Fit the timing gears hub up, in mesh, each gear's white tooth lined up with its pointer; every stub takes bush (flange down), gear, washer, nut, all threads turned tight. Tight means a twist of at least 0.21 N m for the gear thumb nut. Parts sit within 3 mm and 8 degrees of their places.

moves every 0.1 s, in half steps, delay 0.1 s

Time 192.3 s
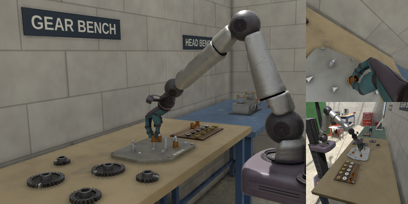C508 R497581568498600501438498578014t514530624i524558626m506560625r489543556l478542551e574475507

R502524500
hold
hold
hold
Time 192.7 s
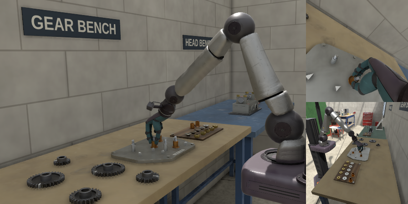C508 R497586568497600501438498578014t514530624i524558626m506560625r489543556l478542551e571477508

R502496500t502513496i499493497m500495498
R502492500t500504499i500498499m500498499
R502476500t500499500i500501500m500501500
R504458502t500497500i500503500m500503500
R507442507t500495500i500505500m500505500
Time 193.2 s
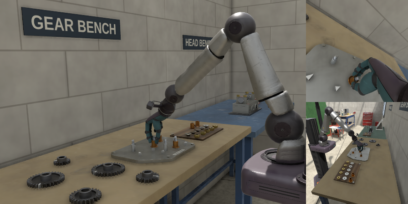C508 R497584568497600501438498578017t514529624i524559626m506561625r489543556l478542551e571477508

R514436518t501487500i499517500m500514500r500500503l501498503
R532448549t501491500i500514500m500512500r500499504l501497504
R550466579500502498500t500495500r500498507l500499503e541496541
R565484605500504498500i500502500r500500504l500500502e535504556
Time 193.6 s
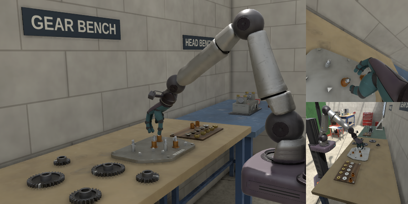C508 R500575573497600501438498578041t515518624i524574626m506574625r490542559l478540554e578474508

R572496616t500501500r500500503l500500502e532508563
R577500620498504500500r500500502
R577504622500504500500r500500502l501500502
R577502624500506500500r500500502
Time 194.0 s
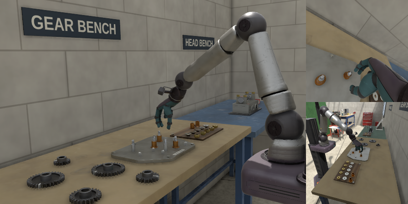C508 R511574592498600500440499580041t515519624i524575626m506575625r490541564l478540556e584475518

R577504622l501500502
R577504622500506500500r500499501
R577504622
R575504622500506498500l500499501
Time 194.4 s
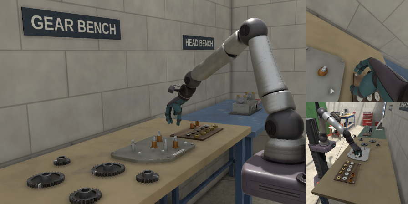C508 R524575612498600500442499582041t515519624i524575626m506575625r490541566l479540558e589479529

R575504622
R575504620502506498500
R577504620
R575504618502504500500
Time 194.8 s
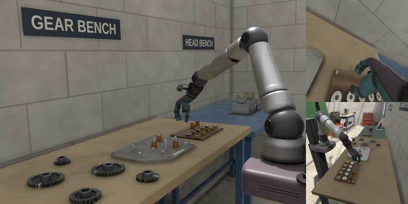C508 R536576633500600500445500583041t515519624i524575626m506575625r490540566l478539559e595486542

R572506612500504500500
R562514599
R550522579
R532526550
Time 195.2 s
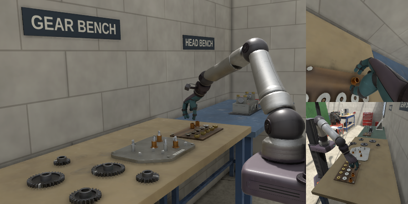C508 R548578652500600499446500584041t515519624i524575626m506575625r490540566l478539559e599495553

R519526528
hold
R502508502
hold
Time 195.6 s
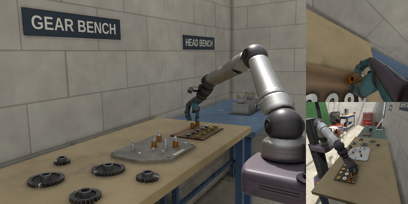C508 R551582657500600499446500584041t515519624i524575626m506575625r490540566l478539559e601501558

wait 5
R500496496
hold
hold
R500498496
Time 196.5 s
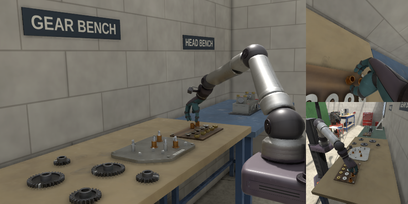C508 R551582657500600500446500584041t515519624i524575626m506575625r490540566l478539559e601501558

hold
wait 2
R500510498t500505500i500494500m500495500
R500524498
R500532498t500505500i500494500m500495500e503514512
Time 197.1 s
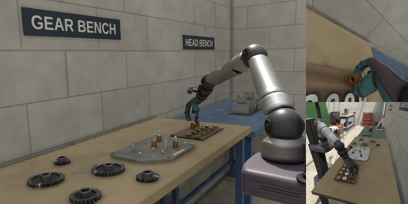C508 R551583657500600500446500584036t515522624i524572626m506572625r490540566l478539559e601501558

R500528498t500504500i500494500m500495500e505512509
R502518498t500504500i500494500m500495500e505508505
Rt500504500i500493500m500495500e500504502
Rt500505500i500493500m500495500
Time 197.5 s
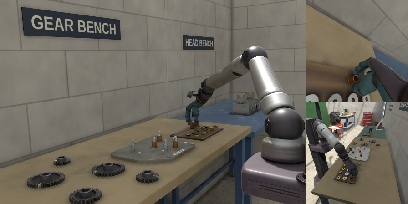C508 R551587657500600500446500584024t515527625i524564626m506566625r490540566l478539559e601503560

Rt500505500i500493500m500495500
Rt500505500i500493499m500495500
Rt500500499i500498499m500495500
Rt501508498i499495498m500498499
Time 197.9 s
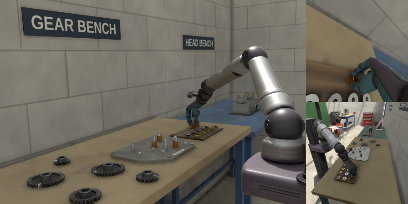C508 R551588657500600500446500584016t515529625i524559626m506561626r490540566l478539559e601503560

Rt501515495i498493497m500496497r500500497l501501498
hold
R500496498t501514496r500500497l501501497
R499482494t502512497i499492498m500495498r500500497
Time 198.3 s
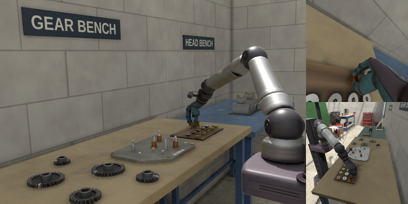C508 R551588657500600500446500584014t515531624i524558626m506561625r490540563l479540557e601503560

R497466488m500494498l500500498
R485454461r500500497l500500498
R474452433
R460460402r500501497l500501498
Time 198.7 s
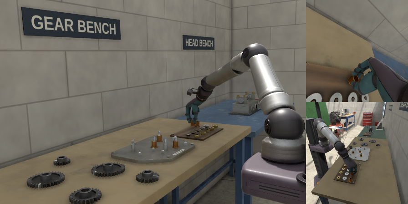C508 R549583654500600500446500584014t515530624i525558626m506561625r490540560l479540554e601500558

R454470383
R450478373r500501498l500501498
R448482369t502514496i498493497r500501498l500501498
R450482369t502516495i498492497m500494497
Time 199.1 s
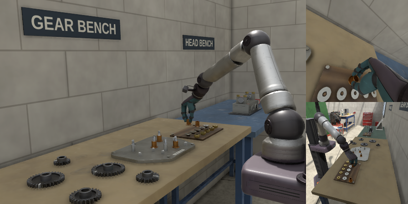C508 R542578635500600500446500584014t515530624i525558626m506561625r490541557l478541552e598488545

R448484369t502517495m500493497r500501499
R450484369i497491497r500502499
R450484369t503518495
R450482369m499492497
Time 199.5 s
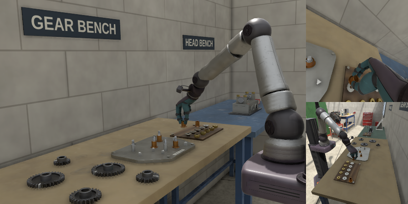C508 R533576613500600500446500584014t515531624i524558626m506561625r490543556l478542551e593479530

R450482369i498490496
R448482371
R448484371500498500500
R448484371
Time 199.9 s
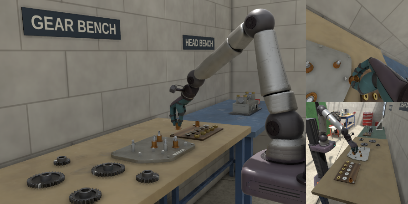C508 R524573592500600500446500584013t516531624i524558626m505561625r490543556l478542551e589473515

R450484371
R450484373
R453486379
R459494394
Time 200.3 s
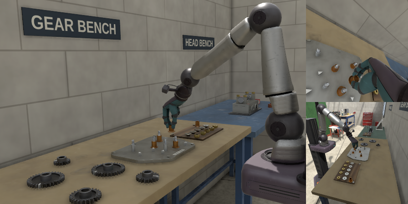C508 R515570570500600501445499584013t516531624i524558626m505561625r490543556l478542551e590471503

R467500413t501517494
R478510438
R487514461
hold
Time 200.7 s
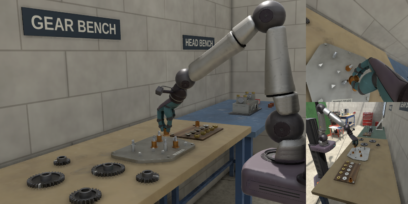C508 R509571556500600501446499584013t515531624i524558626m505561625r490543556l478542551e591470498

hold
hold
R502500500
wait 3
R502498500
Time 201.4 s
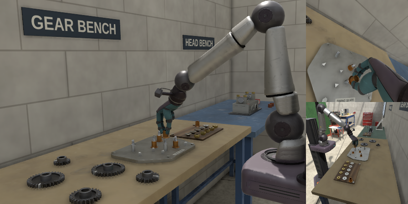C508 R509572555500600500446500584013t515531624i524558626m505561625r490543556l478542551e590470498

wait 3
R500502500500500502500
R498510500502500504500
R500528500e487504512
R500544500502500504500
R502556500500500502500
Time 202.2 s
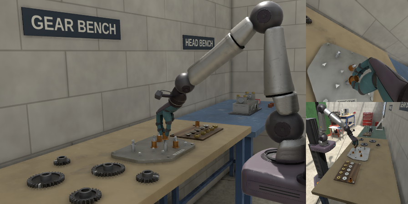C508 R508575555498600501446498584013t515531624i524558626m505561625r490543556l478542551e589470498

R502558500
R502552498
R502540498
R502524500
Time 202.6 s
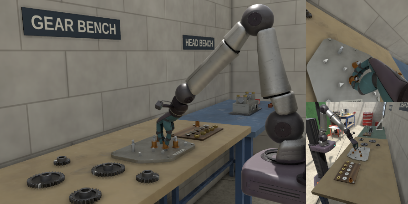C508 R508584555498600501446498584013t515531624i524558625m505561625r490543556l478542551e583472501

R502510500
Ri499491497m500492496
hold
hold
R502498500t501509498i499496499m500496498
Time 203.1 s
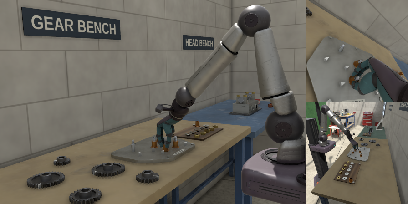C508 R508586555498600501446498584013t515531624i525557625m505561625r490543556l478542551e581472501

R502492500t500499500i499500500m500500501
R502478500t500498500i499502500m500502500
R502460502t500496500i500504500m500504500
R505444507t500491499i501514499m500510499r500499502l500499501
R512436519t500489500i500516500m500512500r500496504l501498505
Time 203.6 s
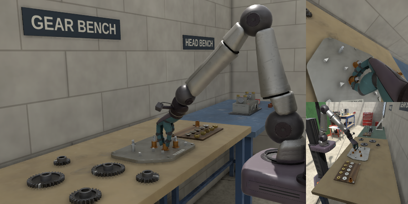C508 R508584555498600501446498584019t514528624i524560626m505564625r490543556l478542551e583472501

R526448547500502500500t501493500i499511500r500499505l500499503
R538462580500504500500m501503500r500499503l501498503
R549482607500506500500r500501504l501498503
R555494622500506500500
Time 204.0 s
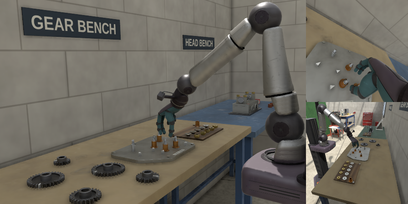C508 R511575561498600501446498584041t515519624i524575626m506575625r490541561l478540555e589471500

R560500628500506500500r499501503
R560502630500506500500r500500502l500500501
R562502629500508500500l500500501
R562504629500508498500r500499501
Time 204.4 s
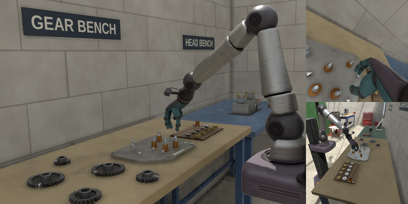C508 R520574582498600501449498586041t515519624i524575626m506575625r490542564l479538558e589472508

R562504628500508498500r500499501l500501501
R560504628500508500500
R560502628500508500500l500501501e522528584
R560502628500508500500
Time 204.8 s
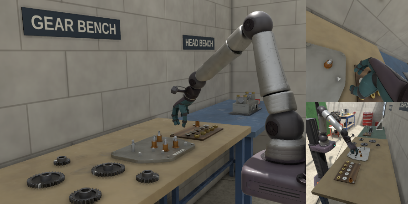C508 R530575603499600500453499588041t515519624i524575626m506575625r490540566l478539559e590475520

R560502628500508500500
R560502628502508500500
R560502626502508500500
R560502626502508500500
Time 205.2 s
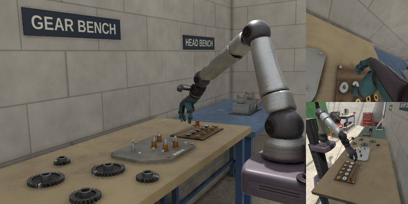C508 R540576625499600500457500591041t515519624i524575626m506575625r490540566l478539560e594481535

R560504626500506500500
R558504626500506500500
R557504624500506498500
R555506618502506498500
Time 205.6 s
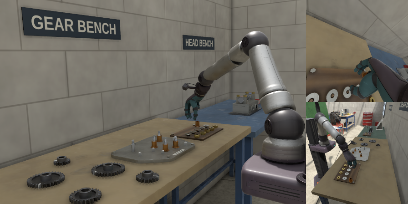C508 R549576646499600500461500592041t515519624i524575626m506575625r490540566l478539560e597490548

R548512601
R540520580
R526524551
R514524529
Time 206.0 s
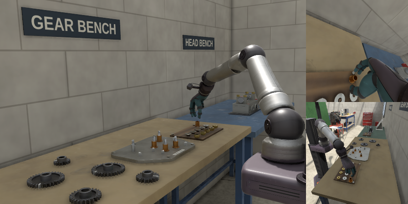C508 R558579665500600500463500593041t515519624i524575626m506575625r490540566l478539560e599503560

R505518511
R502508502
hold
hold
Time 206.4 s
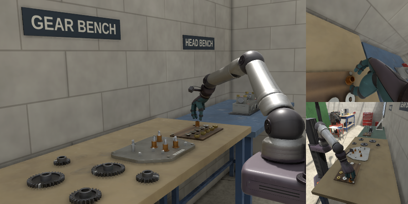C508 R560582669500600500463500593041t515519624i524575626m506575625r490540566l478539560e599507563

hold
R500512496t500505500i500495500m500495500
R498524496
R498532496i500494500m500495500
R498526498t500503500i500494500m500495500
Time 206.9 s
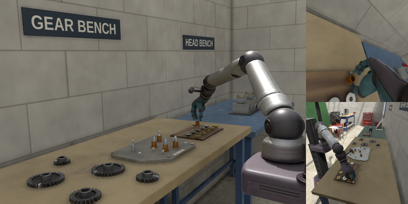C508 R560584669500600500463500593034t515522624i524571626m506571625r490540566l478539560e599507563

R500516496t500503500i500494500m500495500
Rt500503500i500494500m500495500
Rt500504500i500494500m500495500
Rt500504500i500494500m500495500
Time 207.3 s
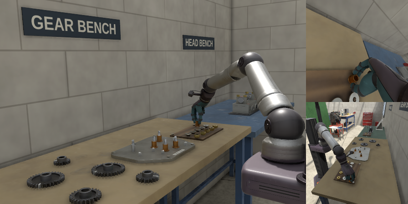C508 R559588668500600500463500593024t515526624i524564626m506565625r490540566l478539560e599508564

Rt499504500i500494499m500495500
Rt499500500i500495500m500495500
Rt500504499i500497499m500499499
Rt501512497i499496498m500497498r500500498l501500498
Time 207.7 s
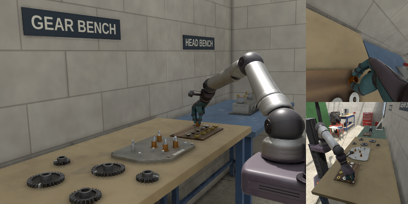C508 R559588668500600500463500593017t515527625i524558626m507560626r490540566l478539560e599508564

Rt502519495i498494497m499495497r500500497
R500496498i498493497m499493497r500500497l501500497
R500482496t502517495i498491497m499491496r500500497
R495468491t502516495r500500497l500500498
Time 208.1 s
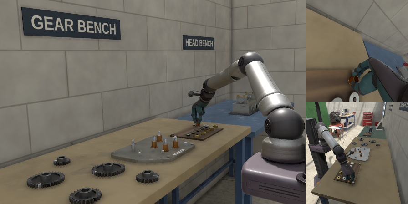C508 R559588668500600500463500593014t515530624i524558625m506560625r490540563l479539557e599508564

R478454468r500500497l500500498
R459454443500502500500r500500497l500501498e487448461
R440460417e477436446
R430470402t501516495r500501498l500501498e468432437
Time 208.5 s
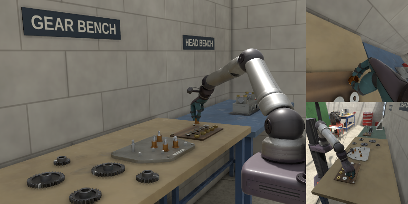C508 R556582665500600500464500593013t516530624i523558625m505560625r490540559l479540554e598503560

R423478393500502500500
R420482389
R420484389r499501498l500501498
R420484389498502500500
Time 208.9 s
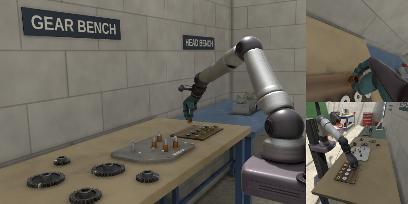C508 R544578648500600501465499594013t515530624i523558625m505560625r491541558l479541553e592492549

R422484389
R420484389500502500500r500502499
R420484389500502500500
R420484389500502500500
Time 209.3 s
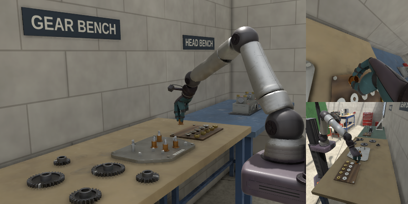C508 R530576630500600500466500594013t515530624i523558625m505560625r490542556l478542551e584484537

R420484389
R420484391500502500500
R420484391500502500500
R420486391e475488443
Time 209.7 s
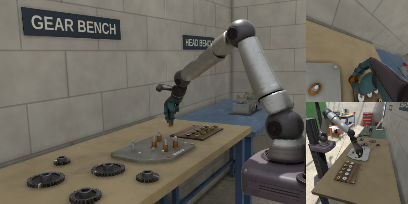C508 R516573611500600500467500594013t515530624i523558625m505560625r490543555l478542551e577480524

R422484389498502500500e478490448
R422484391e478494452
R420484391500504500500e476496453
R420486391
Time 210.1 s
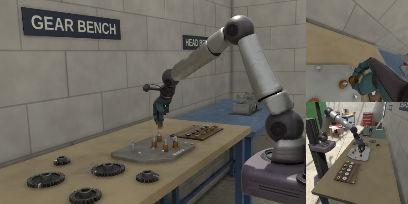C508 R503571593500600500468500595013t515530624i523558625m505560625r490543555l478542551e573478515

R420484391
R422484391500502500500
R425486392
R427492398
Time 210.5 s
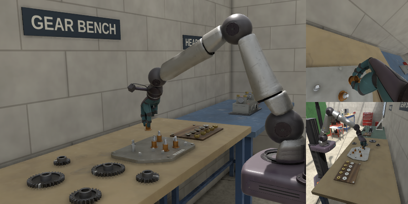C508 R489569575500600501469499595013t515530624i523558625m505560625r490543555l478542551e568478508

R437504413
R451514431
R471522457
R485524478
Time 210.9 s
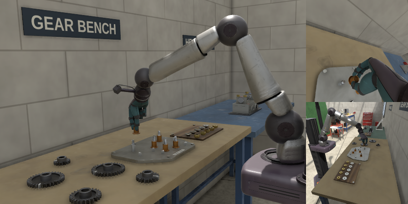C508 R478569560500600501470499595013t515530624i523558625m505560625r490543555l478542551e563479503

R497516492
hold
hold
hold
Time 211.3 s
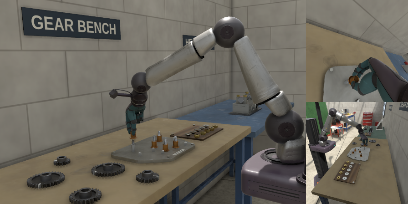C508 R476572557500600500470500595013t515530624i523558625m505560625r490543555l478542551e561480502

hold
hold
R502498502t500516495
R504500503
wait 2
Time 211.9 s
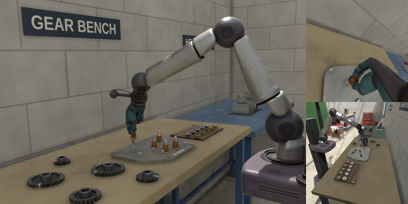C508 R476572557500600500470500595013t515530624i523557625m505560625r490543555l478542551e561480502

hold
Rt501511497i499494499m501494498
hold
Ri499494498
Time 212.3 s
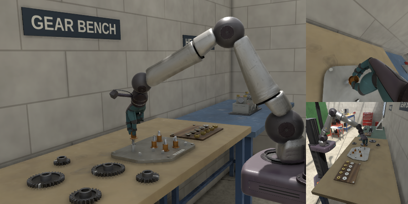C508 R476572557500600500470500595014t514530624i524558626m506560625r490543555l478542551e561480502

hold
hold
hold
hold
R500500500502500504500
